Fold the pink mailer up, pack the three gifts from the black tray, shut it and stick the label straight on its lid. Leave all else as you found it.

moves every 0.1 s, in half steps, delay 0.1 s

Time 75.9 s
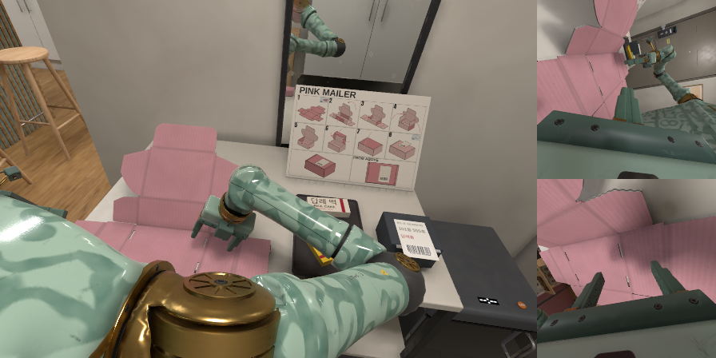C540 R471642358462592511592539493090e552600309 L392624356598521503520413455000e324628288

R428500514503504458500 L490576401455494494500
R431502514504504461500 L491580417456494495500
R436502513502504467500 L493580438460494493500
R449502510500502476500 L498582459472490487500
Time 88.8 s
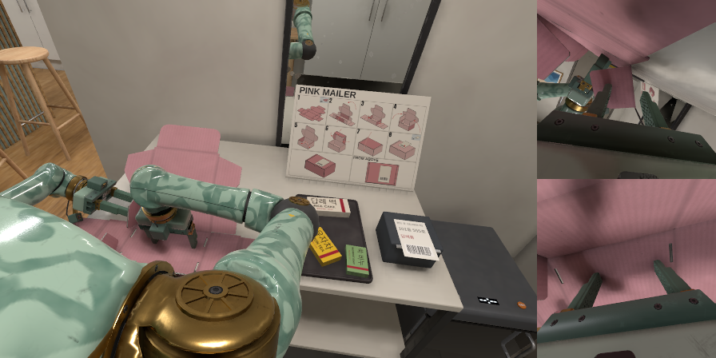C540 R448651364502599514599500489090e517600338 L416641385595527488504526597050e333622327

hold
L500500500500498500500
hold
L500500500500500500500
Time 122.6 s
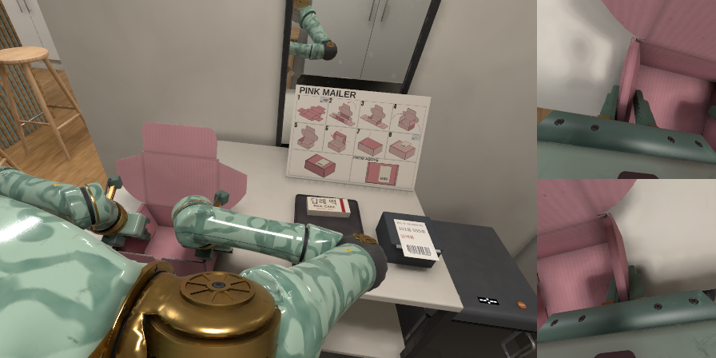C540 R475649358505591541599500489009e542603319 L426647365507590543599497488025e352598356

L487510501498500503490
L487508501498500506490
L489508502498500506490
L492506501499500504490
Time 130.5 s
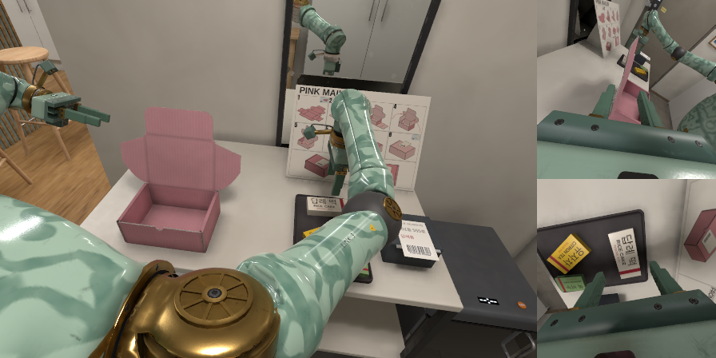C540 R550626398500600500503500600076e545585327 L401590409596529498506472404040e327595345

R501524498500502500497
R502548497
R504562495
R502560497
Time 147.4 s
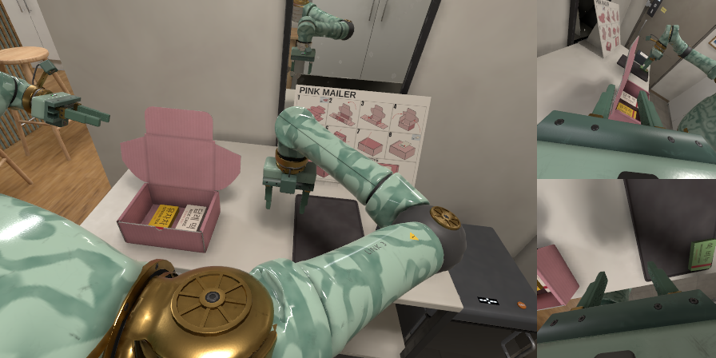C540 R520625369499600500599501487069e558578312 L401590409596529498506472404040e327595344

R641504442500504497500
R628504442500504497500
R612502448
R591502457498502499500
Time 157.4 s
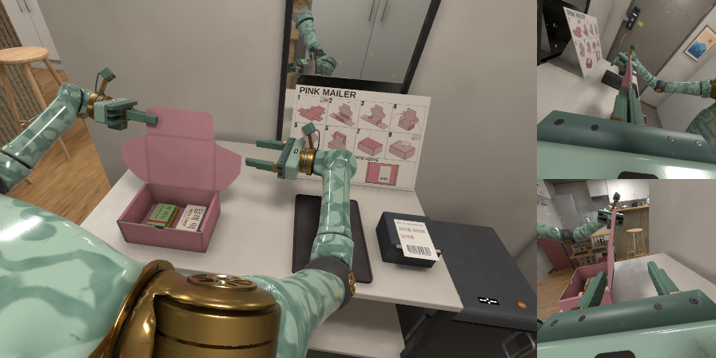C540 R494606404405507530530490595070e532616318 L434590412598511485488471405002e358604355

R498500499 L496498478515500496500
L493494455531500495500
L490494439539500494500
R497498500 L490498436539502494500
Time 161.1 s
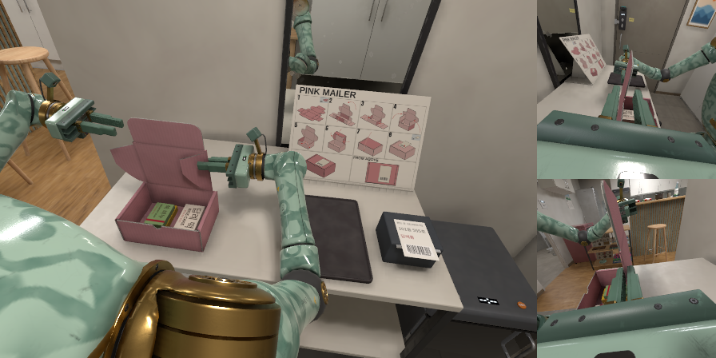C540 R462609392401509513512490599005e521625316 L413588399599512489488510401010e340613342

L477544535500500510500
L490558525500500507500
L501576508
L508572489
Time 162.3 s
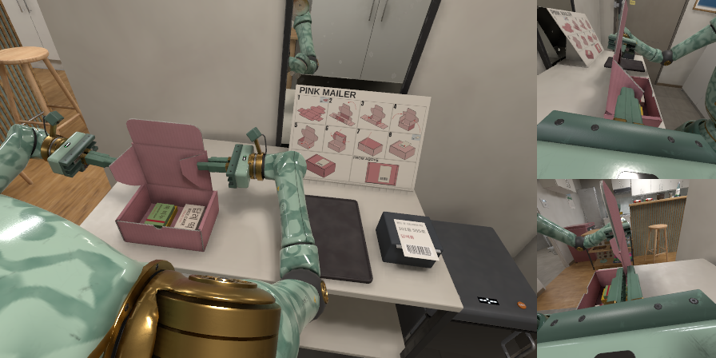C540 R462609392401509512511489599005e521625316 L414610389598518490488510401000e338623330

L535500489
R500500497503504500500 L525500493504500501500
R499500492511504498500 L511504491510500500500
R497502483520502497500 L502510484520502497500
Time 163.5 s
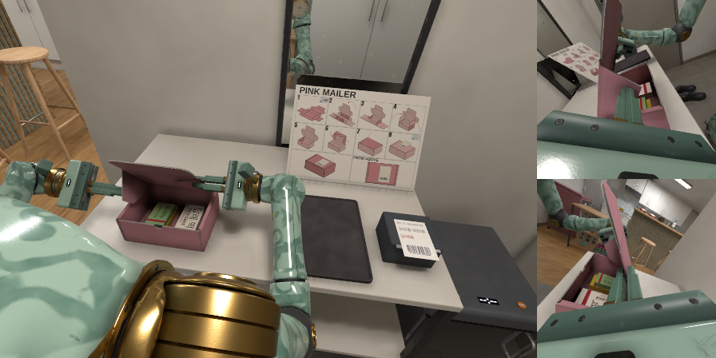C540 R461614379402507518509436576005e515635302 L419621377599514499491564423000e347637311

L499506494
hold
R498500499502500501500
hold
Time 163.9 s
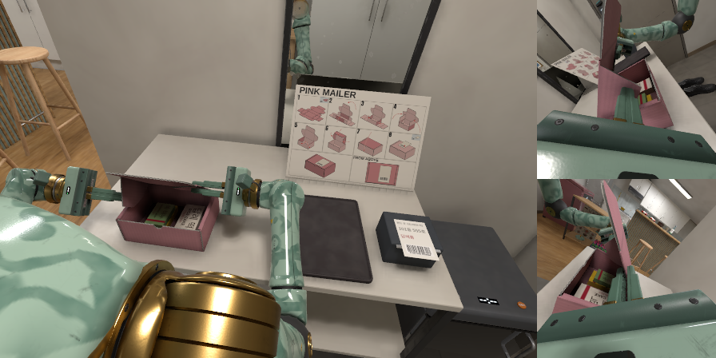C540 R460616378402507519508429570005e514636300 L419624376599513500491570430000e349638308

hold
L482490501490494507500
L463480503478488516500
L458470504469484522500
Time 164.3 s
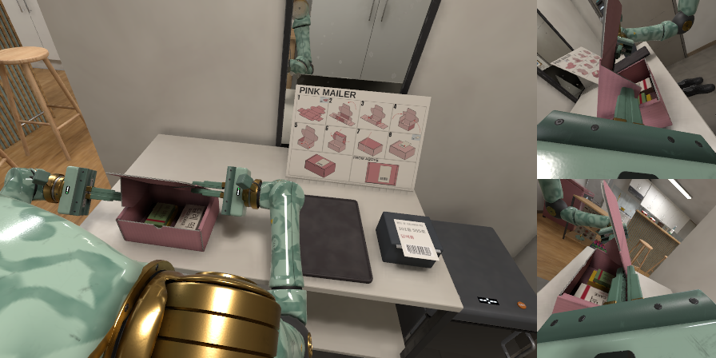C540 R460616378402507519508429570005e514637300 L417623376599515501490568427000e347638308

L466460503464484526500e436460527
L486436502460486531500
L508412503459488537500
L522406501457488538500
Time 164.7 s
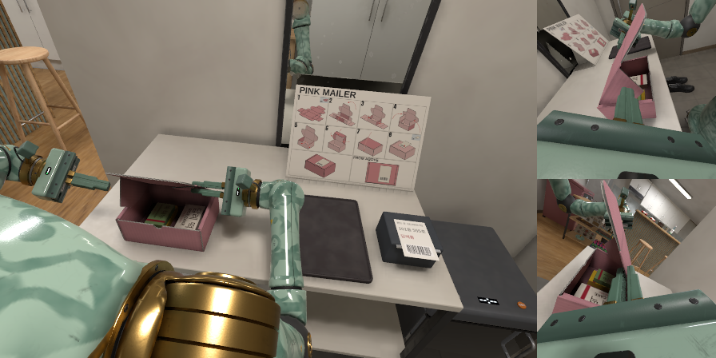C540 R460616378402507519508429570005e514637300 L411614377594535505488545412000e333628315

L534414497460488538500e486386618
L559440486466492537500e526404610
L585466478470496535500e559424602
L602484468477498528500e578446586
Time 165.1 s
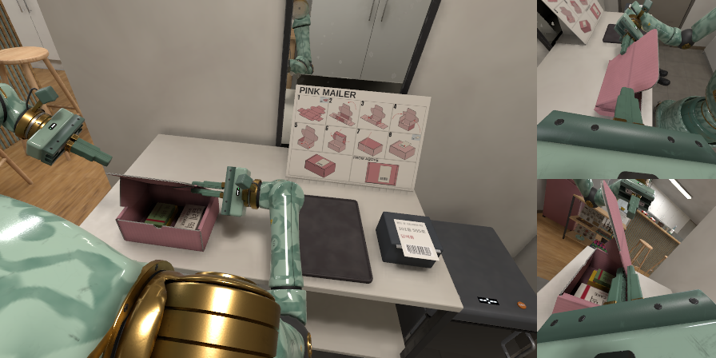C540 R460616378402507519508429570005e514636300 L419597376580560499488515402000e329606340

L600494464486498519500e580464563
L574510462493498510500e560492533
Re490504500 L546528464
L519542464
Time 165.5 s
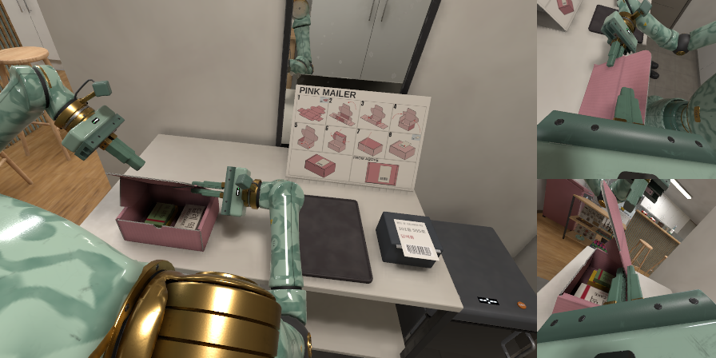C540 R460616378402507519508429570005e514637300 L438596369570571492489500401000e344598353

L505548466
L500550473
L500546480
L498542489
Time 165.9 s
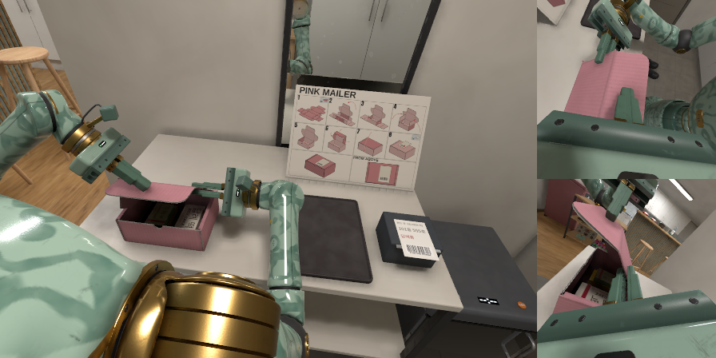C540 R460617377402507518507428569005e513637300 L440605363570571493489501401000e344605349

R500496500500504503500 L500540493
R500498497506502502500 L500542500
R499502494512502501500 L501542506
R499506492514502501500 L501538513e507524483
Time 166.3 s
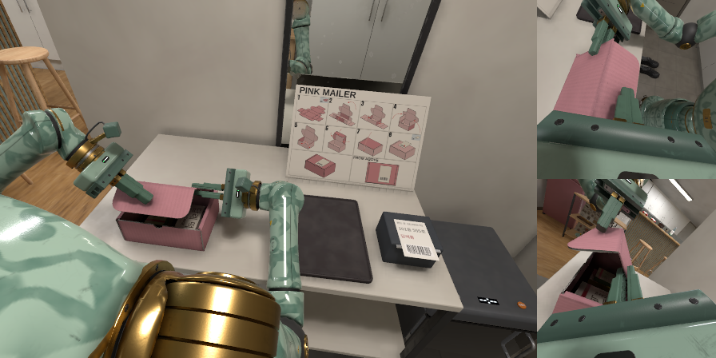C540 R460617377402507518507426567005e512637299 L440613362570571493489501401000e343610345

R499508492516502502500 L503534517
R499506492513500502500 L504528522
R499506492512498501500 L504522525
R497508490512498501500 L503518517
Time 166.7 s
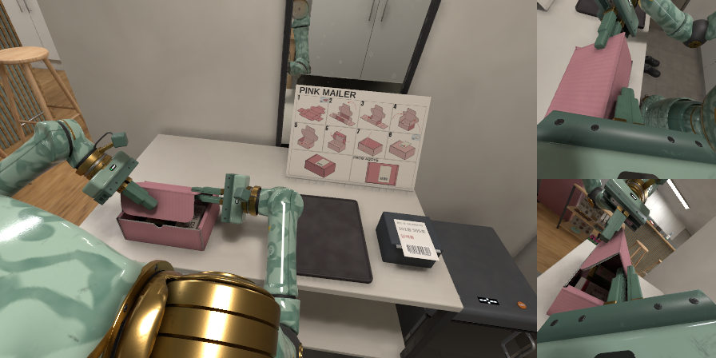C540 R460619376402506521507419559005e510639296 L441620365570571492488500401000e344614343

R497510488516498502500 L501518506
R495512486520496500500 L500518497500500500500
R494514488520496500500 L501516496
R494514488518496499500 L501512496
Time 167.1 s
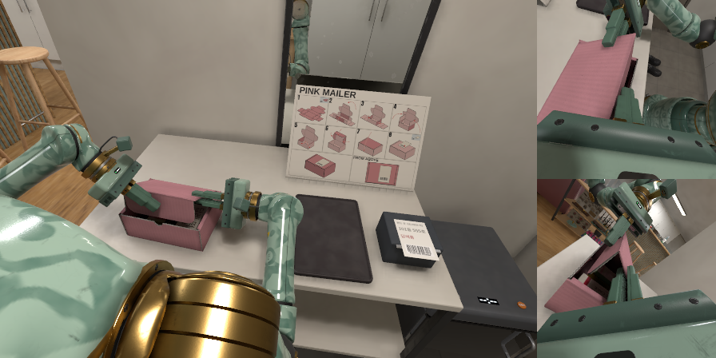C540 R460621375403505522507413549005e507640294 L441623366570571492488500401000e344615342

R494514488518496499500 L501510496
R495514489517494497500 L501506496
R494512491514494498500 L500500493
L499488484
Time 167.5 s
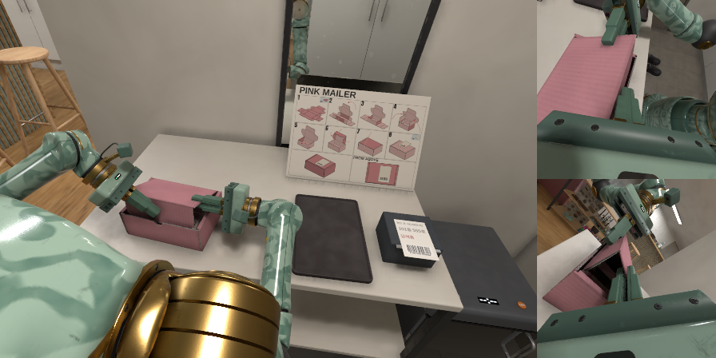C540 R460623373403503522506408539005e505641292 L441626365570571491488499401000e344617340

R496504495 L496472482
L490444500
R500502497 L484430525e497458535
R500502497503500500500 L486464547e504476522
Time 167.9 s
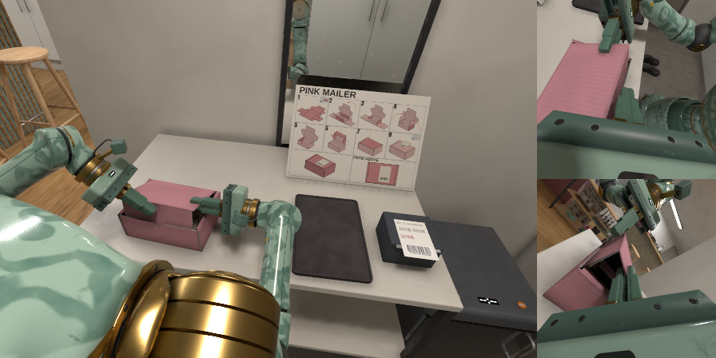C540 R460624373402503521505407536005e505641292 L439620363570571492489500401000e342614342

R500504497506500499500 L492512551
R500504497 L498532533
R500504497506500499500 L499530514
L500518503
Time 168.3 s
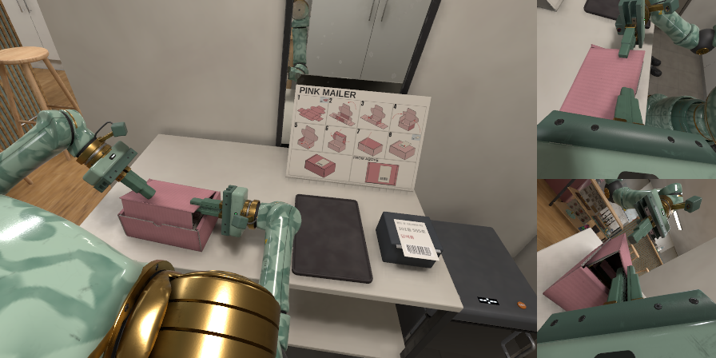C540 R459625372402503521505406534005e504641292 L437618372570571491488499401000e343612344

hold
hold
hold
R502494501500500500511
R503492502
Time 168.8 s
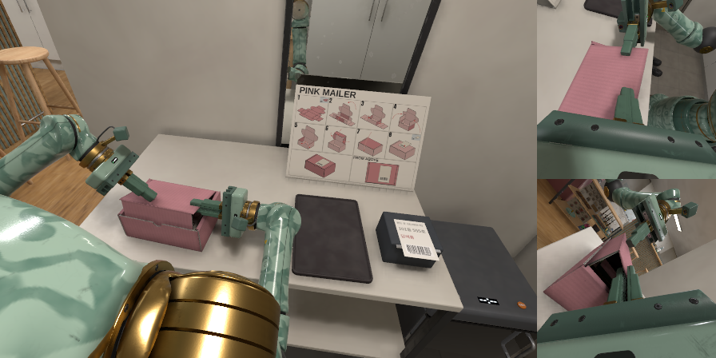C540 R459625372402503521504405532005e504642291 L437620372570571491488500401000e343613344

R516492499
R529494494
R550494489
R565494485e541492491
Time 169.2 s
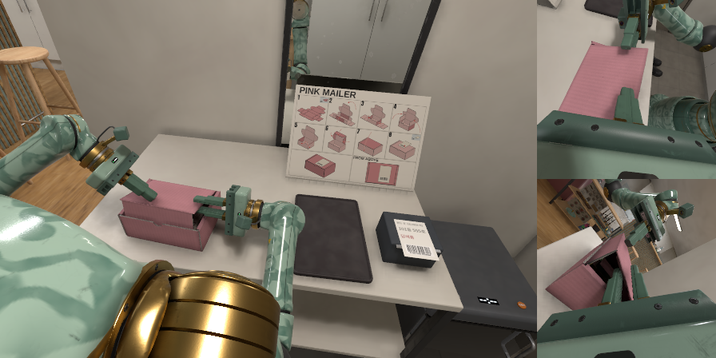C540 R462624372402503521504405532017e506641291 L437620373570571492488500401000e343613344

R580488482e553488489
R588482480500500500514e562484486
R596478480498508499500e562484476 L498508499
R598478480496520495500e551488460 L497516498
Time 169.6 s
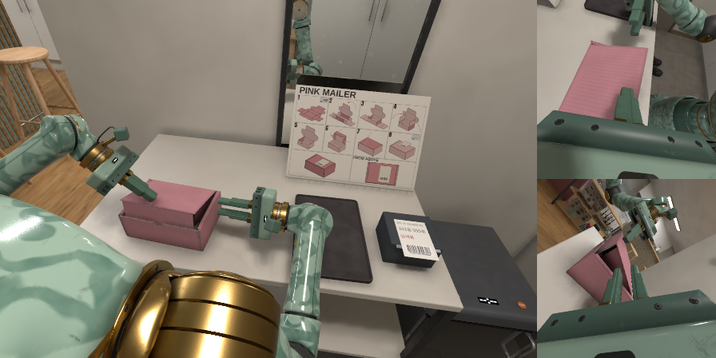C540 R479622369402503521504405532018e518639289 L437621373570571492488500401000e343613343

R598478480495536489500e533494440 L495522496
R597478482495550484500e516500430 L495526496
R597480482492558480500e502504430 L497530498
R601484484492562480500 L497530500
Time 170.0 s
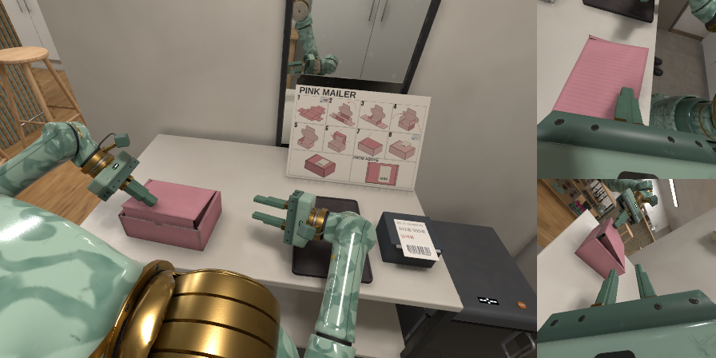C540 R500617365411511544505406534030e525637277 L437625372570571492488500401000e343615341

R601490487493560483500 L499524502
R605494485493556483500 L500520500
R609498485493548483500e500498473 L501512498
R615500487493542483500e511494485 L500502500499498502500
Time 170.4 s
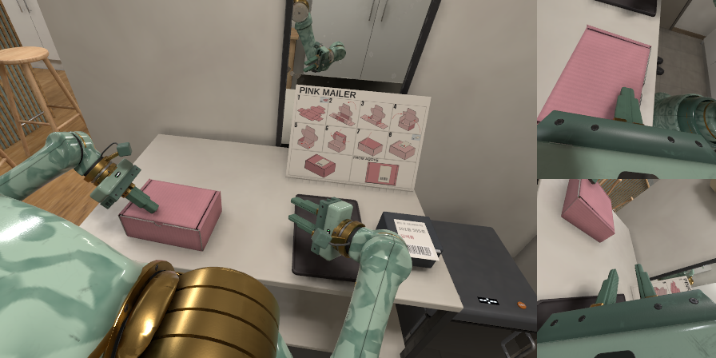C540 R522615361440525576507407537030e525637265 L436631372570571492488500401000e343618339

R620504491490538483500e520490492 L498490506494494508500
R627506491490536483500e526486499 L499478514485486517500
R632508492492536484500e525486506 L500468524476478527500
R634508493493536483500e523488512 L495466534469470532530
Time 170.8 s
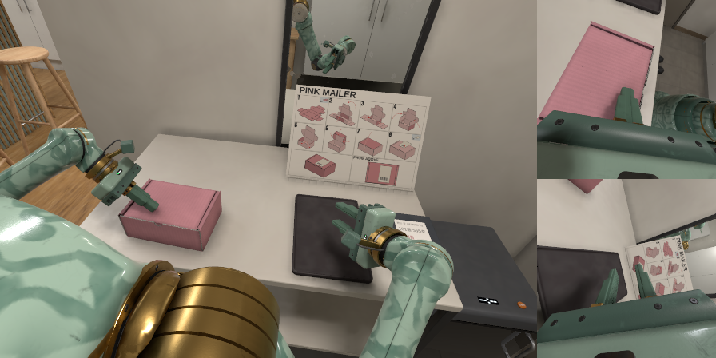C540 R547615359467537587506409541030e529635263 L436629374566574491494494400000e344615342

R631508494493534483500e523488519 L488468551472452529500
R622508495492532484500e522488524 L482474566475436524500
R610508495492528487500e522488524 L471478585476420522500
R598508497494524488500e520488524 L463480602475410524500
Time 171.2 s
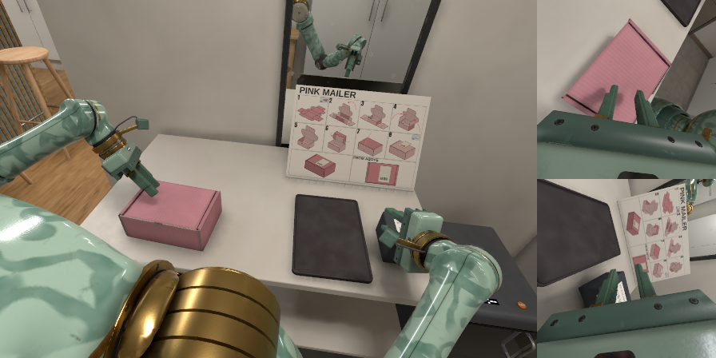C540 R575617358493544590505410544030e535632267 L434623384552585494530475408030e347601353

R581508497495522489500e515492521 L460482609476410527500
R561506497496518492500e510494517 L461482605477414525500
R536504499 L464484590480426520500
L471488568487444515500
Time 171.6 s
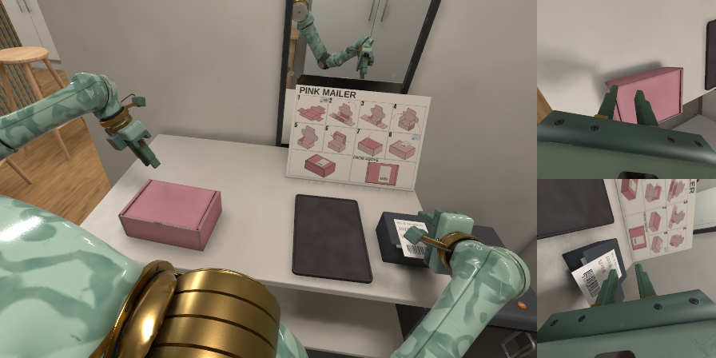C540 R592618357509547588506412546030e538630271 L426619406535593506583472451030e352587360

L484494535494468508500
L495498511499488504500
hold
hold
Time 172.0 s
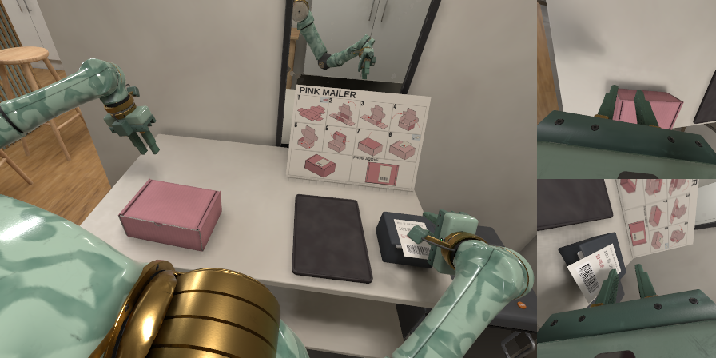C540 R594618357511547588506412547030e539630271 L422617416526596508594476477030e357581363

B499500500
B491500500
B476500500
B462500500
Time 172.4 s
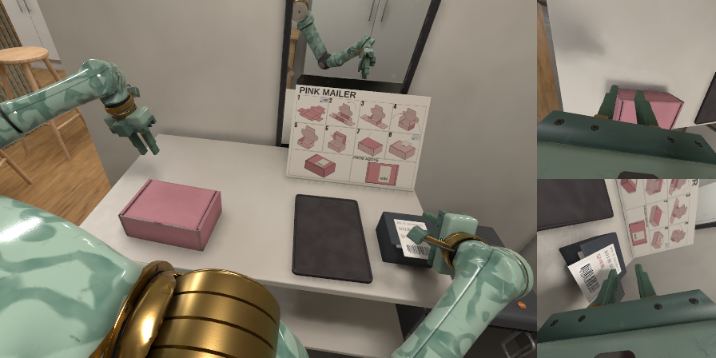C540 R594619356511547587506412547030e538630270 L422618415526596508595477477030e357581361

B454500500
B456500500
B464500501
B479500501
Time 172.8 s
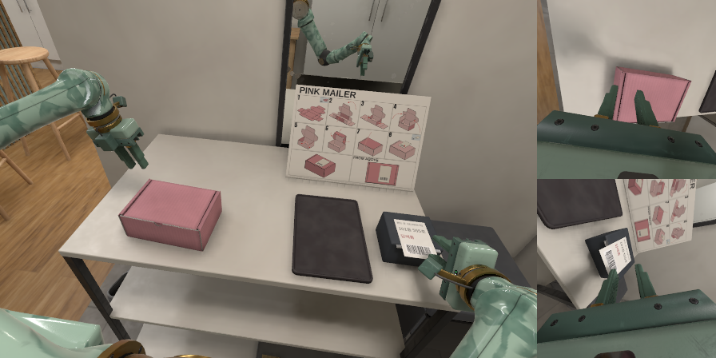C540 R591618338511547588506412546030e536630252 L420617396526596509594477477030e355581344

hold
hold
hold
hold
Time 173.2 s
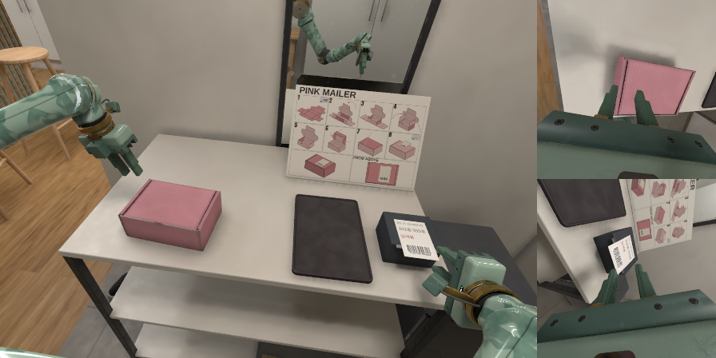C540 R591619334510547588506412547030e535630247 L419618392526596508595477477030e354581338

hold
hold
hold
hold
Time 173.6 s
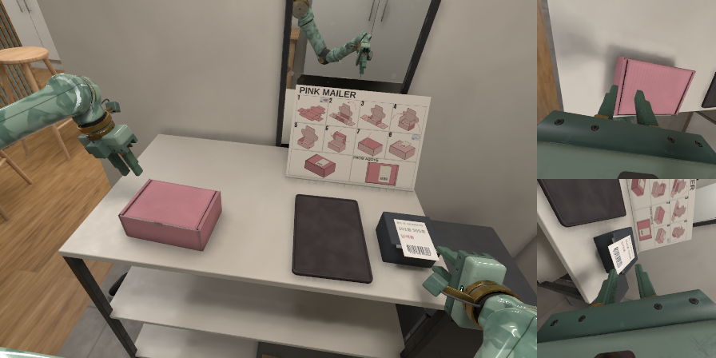C540 R591619333511547588506412547030e536630247 L419617391526596508595477477030e354581338

R500502500503500500503
R502518504514500498500
R504534508527500497500
R505548511535502496500
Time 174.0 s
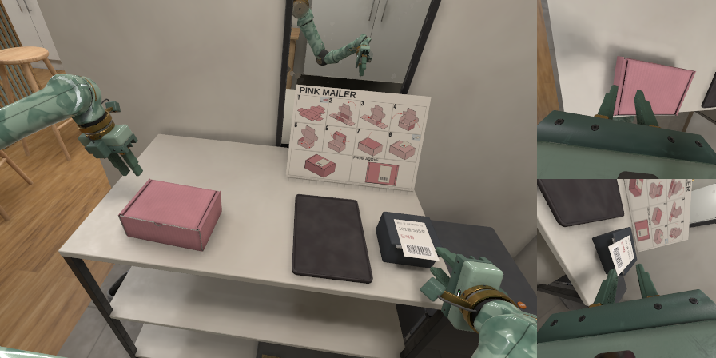C540 R591621334511541591505409540033e533631248 L419617391526596508595477477030e354581339

R505552514536502494500
R503546517532502496500
R503534520524502498500
R504520528512500497500
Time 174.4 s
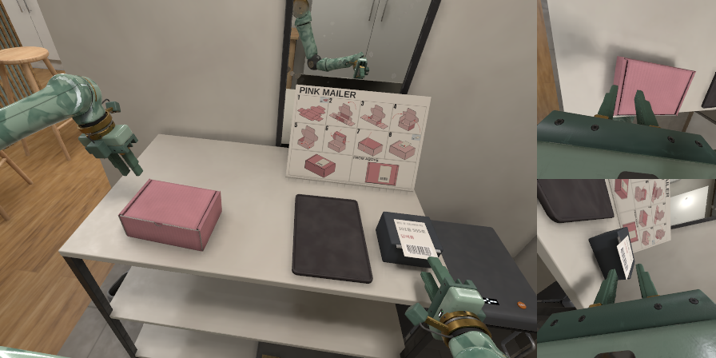C540 R592631337512517598503402517033e521638255 L419617391526596508595477477030e354581339

R505510538504500498500e500494537
R505504538e504492535
R504502532499500502467e504494528
R503500517e504496515
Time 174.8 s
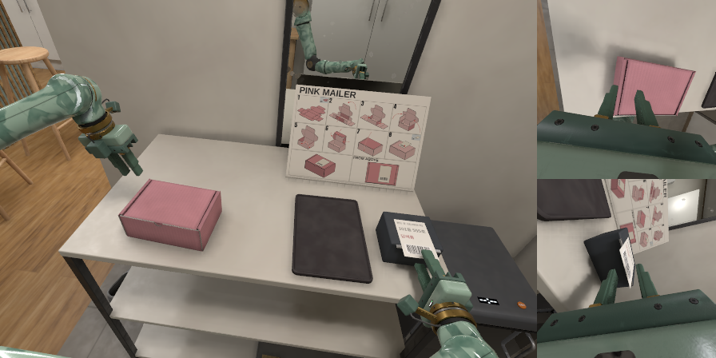C540 R593634345512514598502401514033e520637262 L419617391526596508595477477030e354581339

Re500498503
hold
hold
hold
R500488497
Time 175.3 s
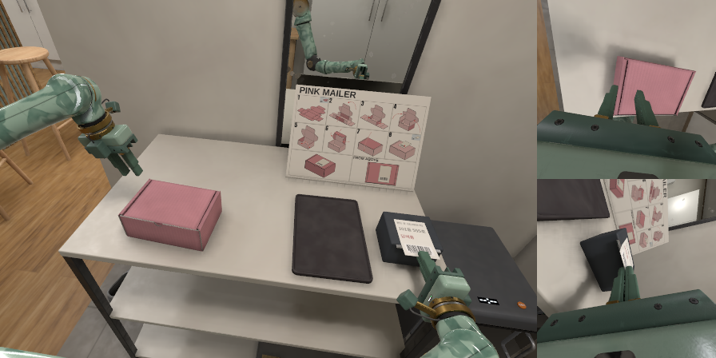C540 R593633346512513598501401513000e521636264 L419617391526596508594477477030e354581338

R499472494
R499456494
R495450494
R473446503489500502500
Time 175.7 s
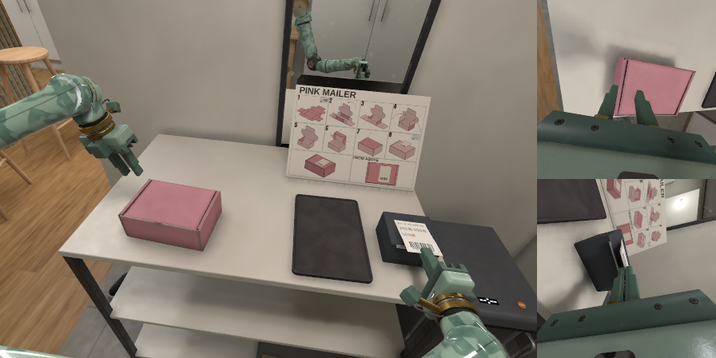C540 R593628346512514598502401514000e522636263 L419617391526596508594477477030e354581339

R447446511478500504500e504502488
R424456524473502503500e494504498
R410468536475504504500e485504511
R399476550476506505500e479504529
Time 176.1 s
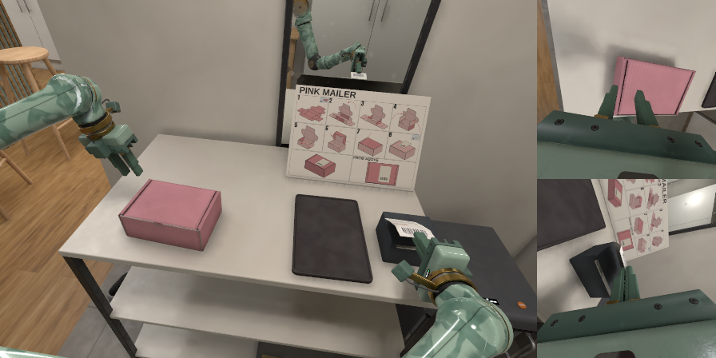C540 R583618348513527595504404527000e523636261 L419617391526596508595477477030e354581339

R392480560476506505500e476500547
R386482565475504504500e471496560
R383484563475504504500e466490571
R376484558474502506500e458484581
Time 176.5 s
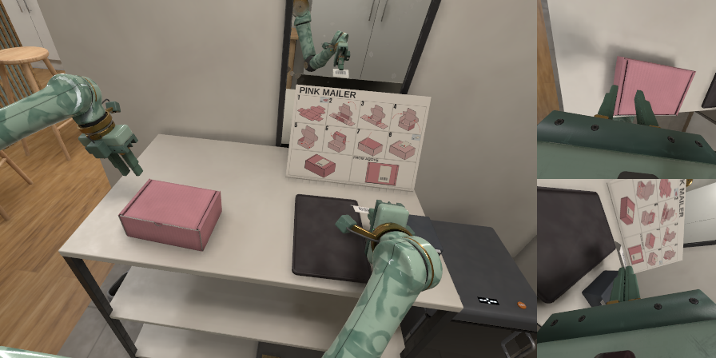C540 R560614361516544588508410544000e517636270 L419617391526596508595477477030e354581339

R370484554471500506500e449476591
R366484551468500507500e434466595
R363484549468500507500e416458595
R363486542468498507500e403454586
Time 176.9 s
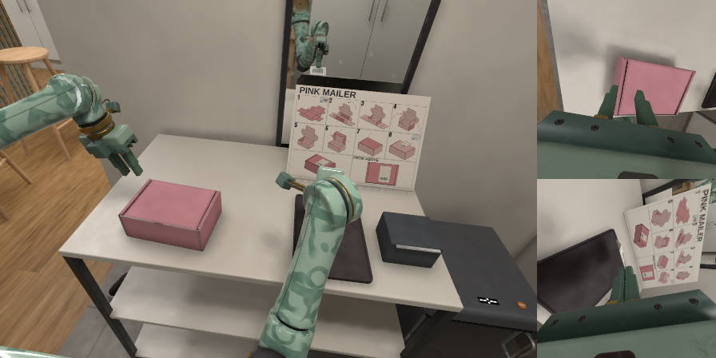C540 R533611373515562577512422561000e506632288 L419617391526596508595477477030e354581339

R367492534474498506500
R368496525494500501500
R366500514515500496500
R362506499528500496500
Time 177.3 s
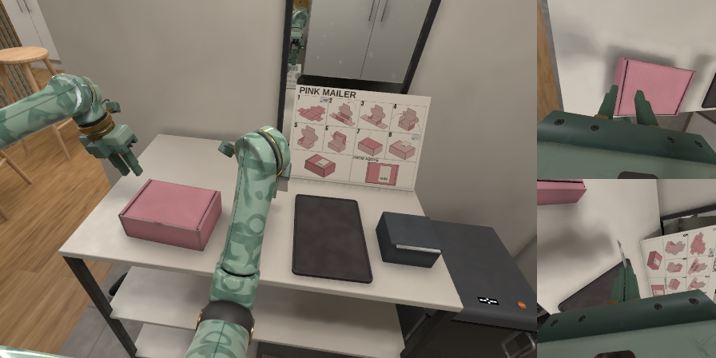C540 R504609381513574566514433573000e487625301 L419617392526596508595477477030e354581339

R358510491531498495500
R360512485528498496500
R366512480528498496500
R378510478525498496500
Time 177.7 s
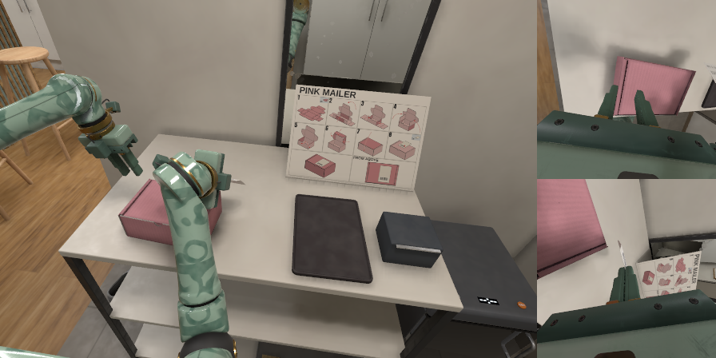C540 R475610379516559579511419557000e482632291 L419617391526596508595477477030e354581339

R389510479522498496500e486512478
R409510483520498497500e489506487
R432508485514500498500e489502492
R461504492e491500496
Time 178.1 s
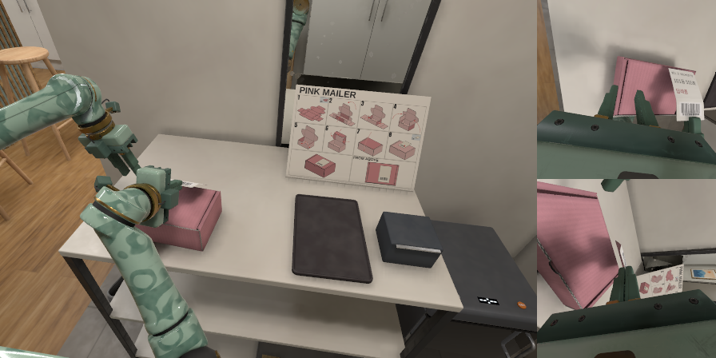C540 R451612375518543588508410543000e478635285 L419617391526596508595477477030e354581339

R490500497503498500500e498500499
Re503502500
R503500500
hold
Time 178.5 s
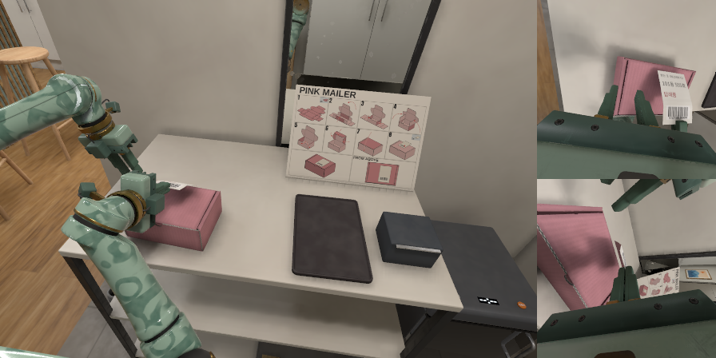C540 R446613374517540590508409540000e477635285 L419617391526596508594477477030e354581339

R500504500
R501512498
R501518498
R500522497 L504500498
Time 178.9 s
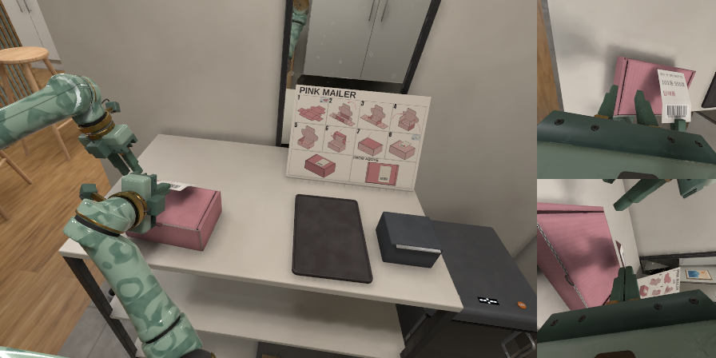C540 R446614374517540590508409540000e478635284 L419617391526596508594477477030e354581339

R499526494 L527504500500498507500
R498532489 L556512501501498516500
R499536484 L592520500504496522500
R497538480 L609526500503496527500
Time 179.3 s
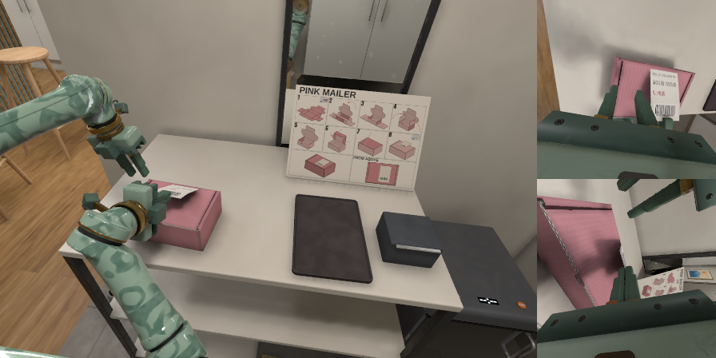C540 R446620373517540590507408540000e480637281 L424619392521597508596482478030e361580340

R496534482 L603530498502496524500
R499528487 L581532497503496520500
R497514493 L548534495
L522534496
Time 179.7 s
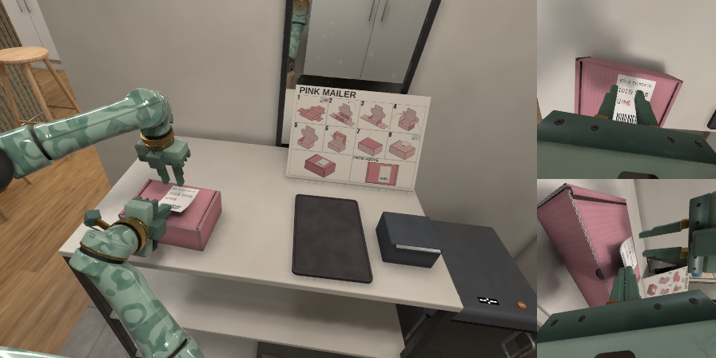C540 R446628370517540590508408540000e483639277 L445625392503600509598498481030e390576338

L507534497
L505528496
L502516497
L502510497500500500500
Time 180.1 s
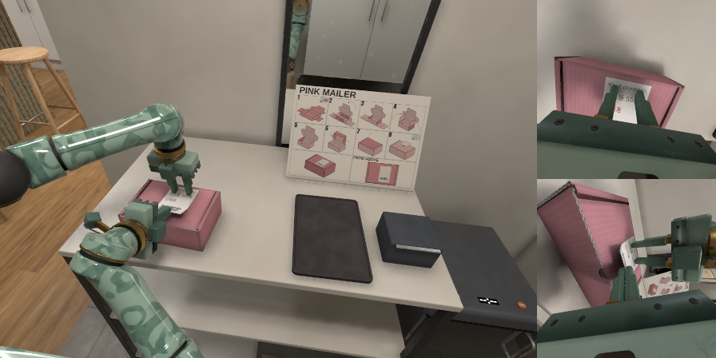C540 R445628370517540590508408540000e483639277 L448632391502599510598500481030e394579336

hold
hold
R498500499499500502514
hold
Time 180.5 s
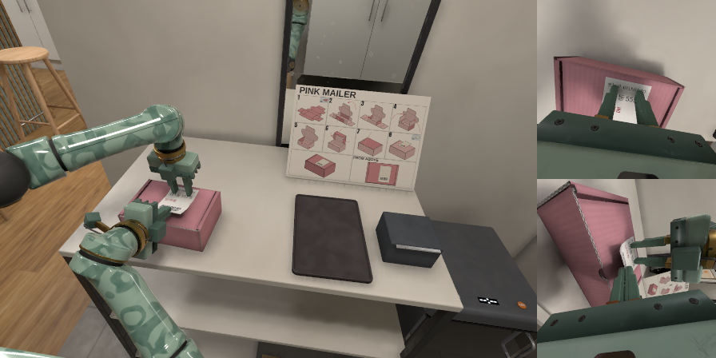C540 R445628370517540590507408540000e483639277 L448632391502599510598500481030e394579336

hold
R501498498
hold
R502498494
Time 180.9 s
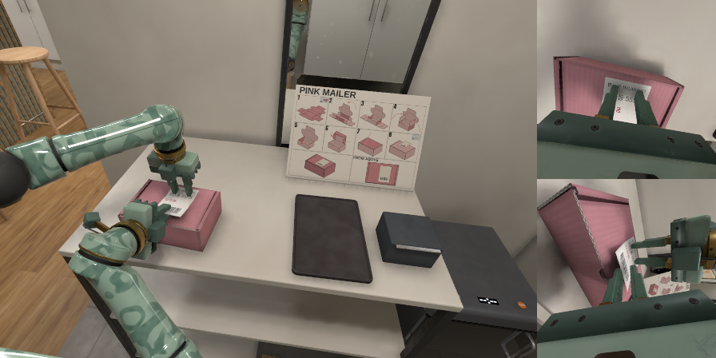C540 R445628369517541590508409540014e482639277 L448632391502599510598500481029e394579336

R502494484500498500500
R507490473496490505500e525506486
R519486467492480511500e543508482
R550480475483478517500
